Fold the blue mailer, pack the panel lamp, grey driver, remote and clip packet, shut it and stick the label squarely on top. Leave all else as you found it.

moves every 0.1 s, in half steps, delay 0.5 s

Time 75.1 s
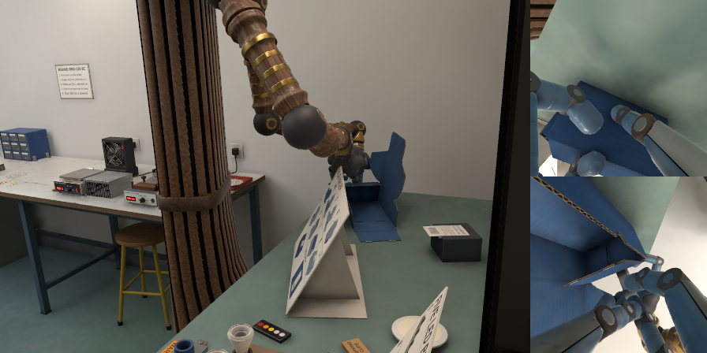C516 R576621667525566570477433571000t500525662i520502669m499532677r479502670e521547524 L589647696491582443537555574017t500500679i534500632m498463631r402501679e499570701

Re518490498
Re542474494
Re558464494
Re560460496
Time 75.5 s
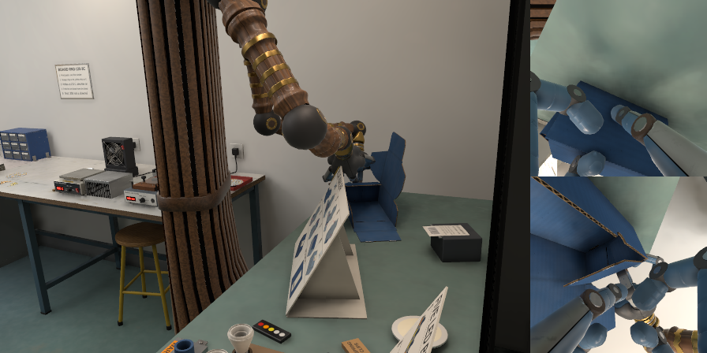C516 R576621667525566570477433571011t500502677i532500633m500533635r467500634e521547524 L589647696491582443537555574017t500500679i534500632m498463631r402501679e499570701

Re559460500
Re557460502
Re553460505
Re552460509
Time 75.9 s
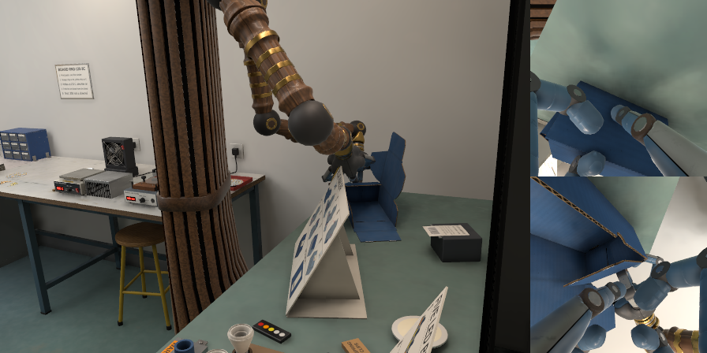C516 R576621667525566570477434571014t500500679i534500632m500534632r466500633e525544523 L589647696491582443537555574017t500500679i534500632m498463631r402501679e499570701

Re550462511
Re548464512
Re546464514
Re545464516
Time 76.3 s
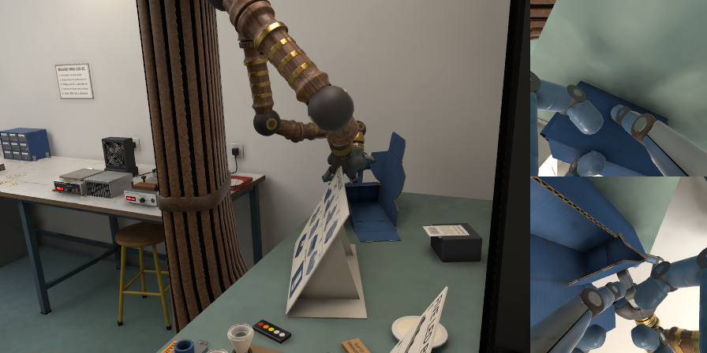C516 R576621667525566570477434571014t500500679i534500632m500534632r466500633e537536523 L589647696491582443537555574017t500500679i534500632m498463631r402501679e499570701

Re539468517
hold
hold
hold
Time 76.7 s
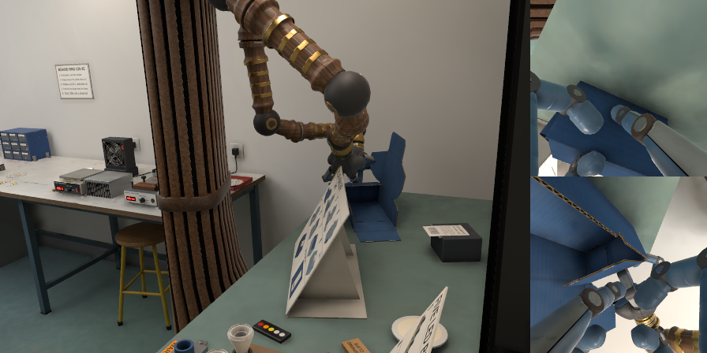C516 R576621667525566570477433571014t500500679i534500632m500534632r466500633e547528525 L589647696491582443537555574017t500500679i534500632m498463631r402501679e499570701

R497506523
R498516545500502500500e510520545
R496528547
R497538535
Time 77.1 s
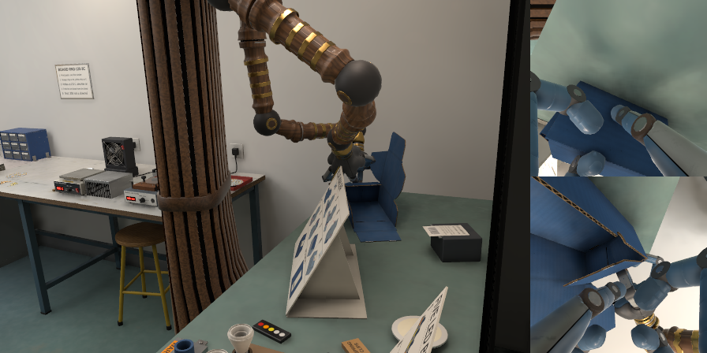C516 R576621667525566570477433571014t500500679i534500632m500534632r466500633e554523527 L589648697491582443537555574017t500500679i534500632m498463631r402501679e499570701

R498542514
R498542498
R497542492
R497542494
R498542502t500498501
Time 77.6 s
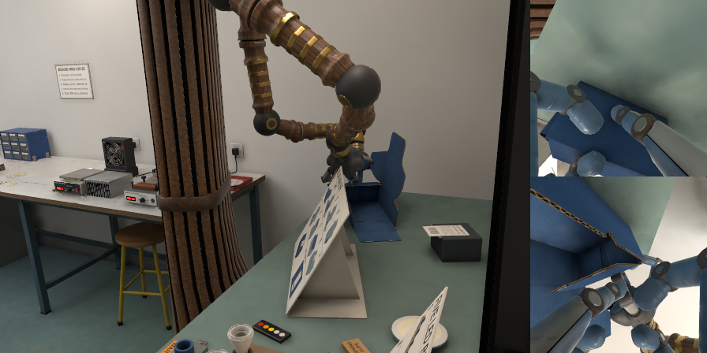C516 R576624674526567570478433571014t500500679i534500632m500534632r466500633e555526534 L589648696491582443537556574018t500500679i534500632m498463631r402501679e499570701

R499540508498500502500
R500536518499498504500t500497502
R503528526499494504500
R506522527497492506500t500497503 L493504495504502501500
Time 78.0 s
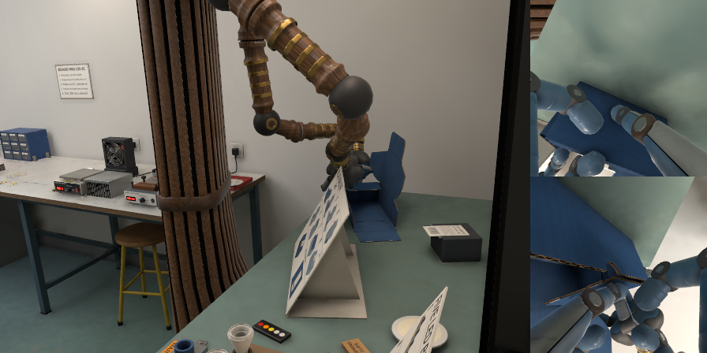C516 R576633676526566570478433571013t500501678i534500632m500534632r466500633e551533538 L589648697491582443537555575018t500500679i534500632m498463631r402500679e499570700

R509514523497492508500t500496503 L491502495504502503500
R510506515499494508500t500496502 L489500493504504503500
R507502507499498508500 L487498494505504505500r498500500
R506500501499500506500t500498501 L487496492r499499501
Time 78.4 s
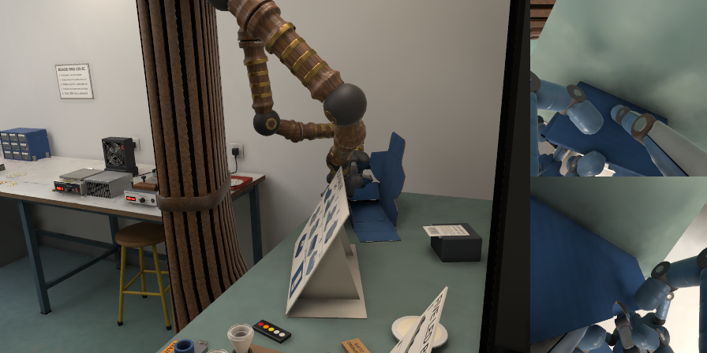C516 R576643678524567570478433571011t500503677i534500632m500534632r466500633e549537543 L589648696492582443537555575017t500500679i534500632m498463631r402500679e499570700

R504500501501500506500 L489496493503502504500r501498502
L491496495503502504500r507497503
Rt500500499i499500500 Lr513496504
Rt500502499i498499500 Lr517496504
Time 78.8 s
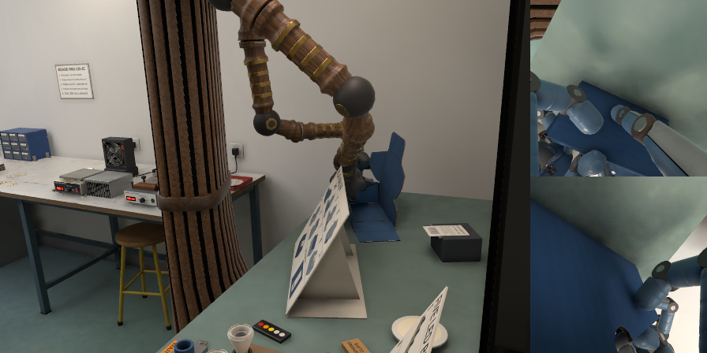C516 R577646683516569571478433571015t500499680i535500632m500534632r466500633e557533552 L588647696490582444536556575016t500500679i534500632m499465631r400501678e499570700

Rt500500499 Lr517496504
Rt500501499 Lr517497504
R502498500
R503498508 L491500493502500502500r516499503
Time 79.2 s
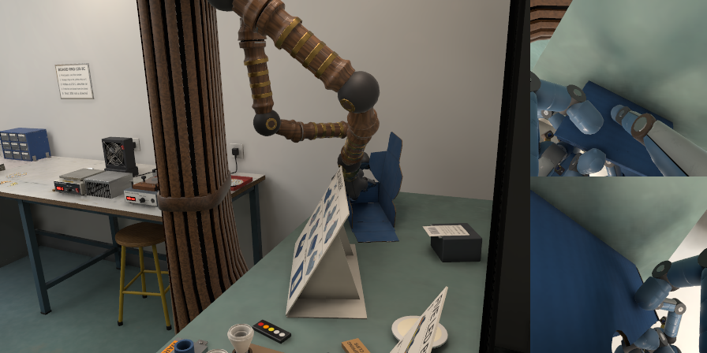C516 R578647683514570570481432571016t500498680i535500632m500534632r466500633e560531555 L587647696487582444535556575015t500500679i534500632m500465632r394501678e499570700

R504498518t500502499i497500500 L491500491502496502500r515500503
R503498520t500503499 L491500491502492502500r514500503
R503496520 L488500489500492502500
R503496520500498500500t500504498 L488500485500492500500r512501502
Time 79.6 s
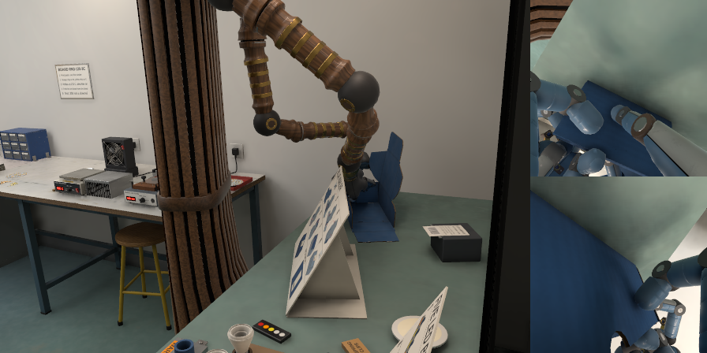C516 R578647683513570570481432571016t500498680i535500632m500534632r466500633e560531555 L587646696488582444535556575015t500500679i534500632m500465632r397499679e499570700

R504496518t500505497 L490502483500492500500r511503502
R504498512 L492508487
R503496508t500506497 L492516489r509504501
Rt500507496i497500499 L492522489
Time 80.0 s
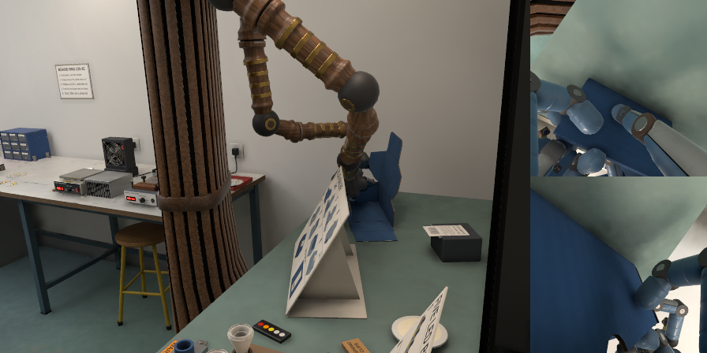C516 R578647686514570570481432571017t500497680i536499632m500534632r466500633e560531557 L587646696490582444531556577017t500502680i534500632m500465632r398499679e497571698

Rt500508496 L490526487r501500500
R499496506502500498500t500509495 L490526487502500502500r501498500
R497496504501500494500i496501499 L492524485504498501500r502497500
R495496505501500494500t500510494i497501499 L492524485506498499500r504498501
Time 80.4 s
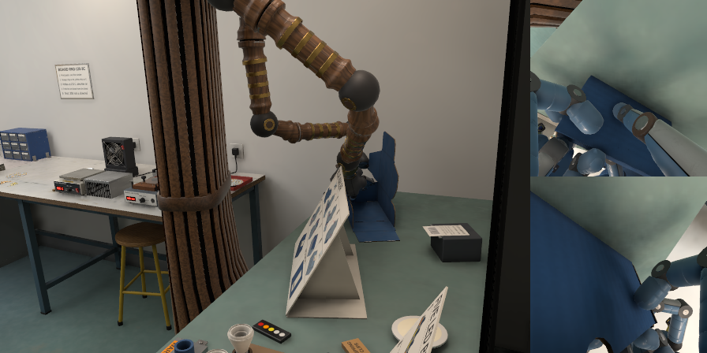C516 R578647688513570570481433571017t500497680i535500632m500534632r466500633e561530560 L586646695493582443526557578018t500503681i534500632m500465632r399500679e496571695

R493494505501498494500 L492524485506498499500r505499502
R493494505t500510494m500501500 Lr506500502
R493494505t500510494
R494494501t500510494i500500499
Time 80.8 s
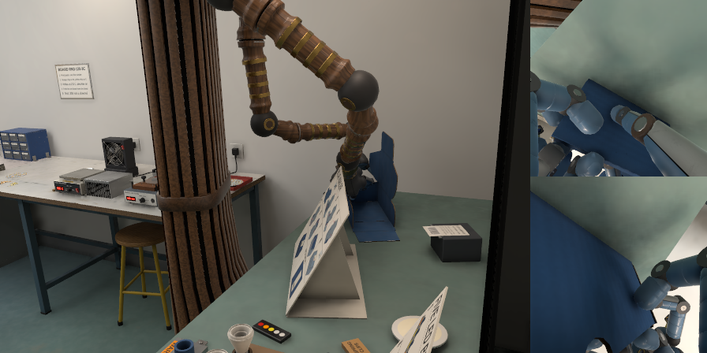C516 R578647688514570570481433572017t500497681i534500632m500534632r466500633e560531559 L586648696494582443526557578018t500499679i534500632m499462629r399500678e496570696

R494494497t500510494 L492524487504498499500
R495496495t500509495i502499500 L492524487506494499500
R495496493502500500500 L492526489508488501500
R497496492 L494526489508484501500
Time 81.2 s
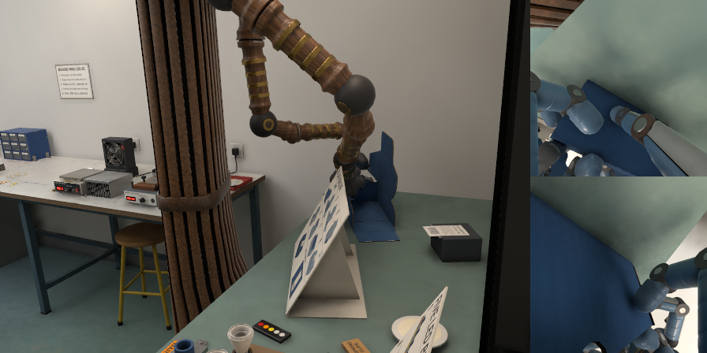C516 R578647688517570569478434572016t500498680i532501632m500534632r466500633e558533558 L586648696495583444525555579018t500499678i534500632m500461628r399498679e495571695

R499498492t500501499 L495526491510482499500r501503500
Rt500498501 L495526495510482499500r501505500
Rt500494504 L497526496508484499500r501506499
Rt500493504 Lr500502500
